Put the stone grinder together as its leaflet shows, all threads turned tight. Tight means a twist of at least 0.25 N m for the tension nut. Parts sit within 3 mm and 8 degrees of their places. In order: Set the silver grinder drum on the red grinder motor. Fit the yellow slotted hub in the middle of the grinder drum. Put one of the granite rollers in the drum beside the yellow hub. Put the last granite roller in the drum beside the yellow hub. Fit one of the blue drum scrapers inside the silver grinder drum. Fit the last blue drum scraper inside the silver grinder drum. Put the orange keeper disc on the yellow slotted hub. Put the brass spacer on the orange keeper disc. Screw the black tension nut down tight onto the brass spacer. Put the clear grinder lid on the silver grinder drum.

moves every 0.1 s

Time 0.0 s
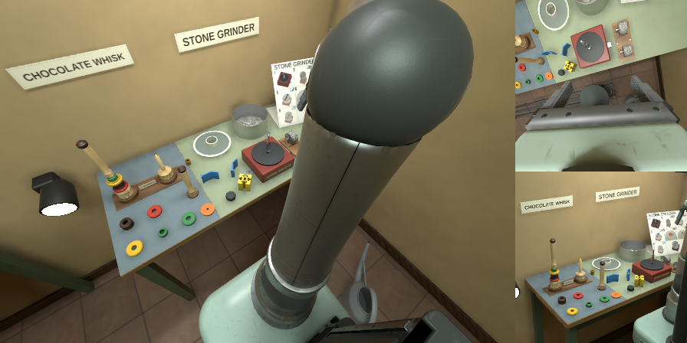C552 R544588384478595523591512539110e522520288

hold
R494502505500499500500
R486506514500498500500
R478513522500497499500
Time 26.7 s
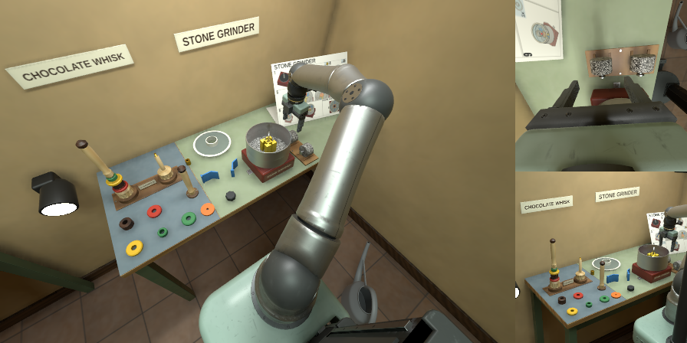C552 R539648436500600508556506417085e557564346

R503526503498500505500
R500513500
R499504500
hold
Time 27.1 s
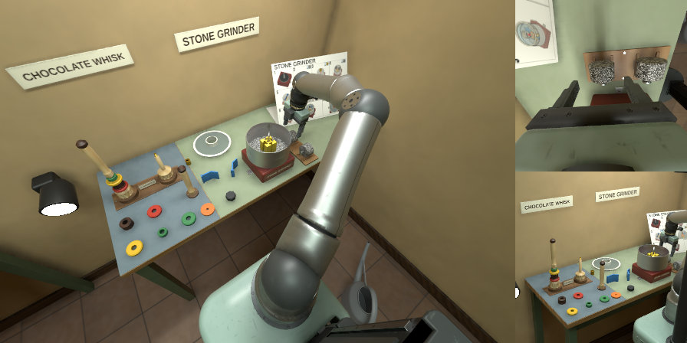C552 R540655436496600506556507417085e559569348

hold
R500509500
R500518501e505511504
R500524501e505514506
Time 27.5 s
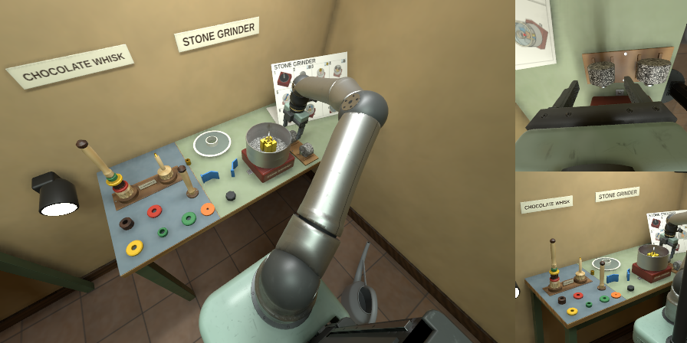C552 R540659437496600506556507417085e560571349

R501524500
R500518500
R500511501
R500505500
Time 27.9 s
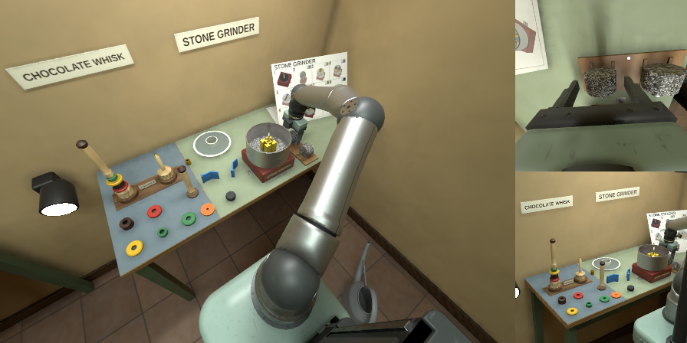C552 R540667437496600506556507417085e560575351

hold
R500500500
R500500500500500500460
R500500500500500500460
R500500500500500500460
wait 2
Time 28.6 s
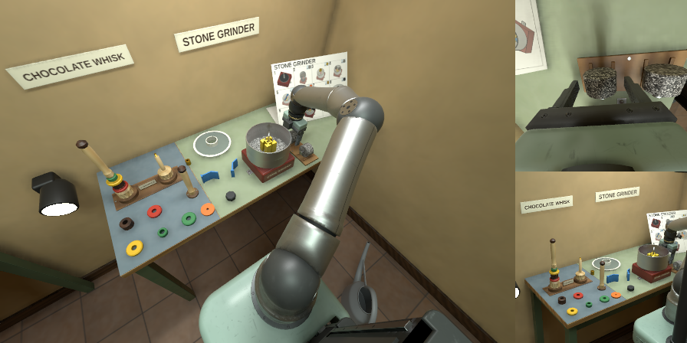C552 R540667437496600506556507417085e560576351

hold
R500500500500500500460
R500500500500500500460
R500500500500500500490
R500500500500500500490
R500500500500500500490
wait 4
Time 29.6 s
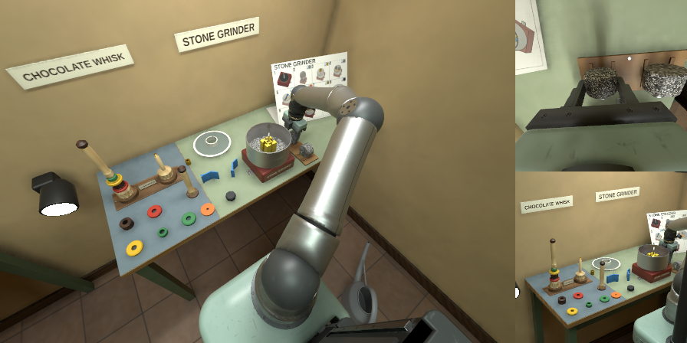C552 R540667437496600506556507417057e560576351

R500486500
R499471500
R498456498499500500500
R497449495499500499500
